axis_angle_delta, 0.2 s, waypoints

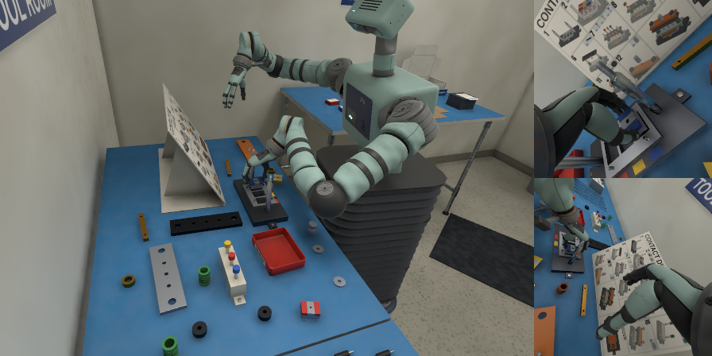R 491 -168 241, 0 0 -100, 64 77 0, 81, tips 13 -10 103, 18 89 104, 3 90 105. L 451 63 60, 0 -1 -100, -99 -15 0, 34, tips 12 -15 104, 20 -62 105, 5 -62 105. Base. Camera 629 914 619, -21 -82 -53, -98 20 7

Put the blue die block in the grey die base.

right position: 0.0 0.0 0.0; thumb: 0.0 0.0 0.0; index: 0.0 0.0 0.0; middle: 0.0 0.0 0.0
left position: 0.0 0.0 -0.6; rotation: -0.95 -0.31 -0.06 0.2; gripper: 1.9; thumb: 0.2 -2.7 -0.8; index: -0.2 1.5 -0.4; middle: 0.0 1.4 -0.4
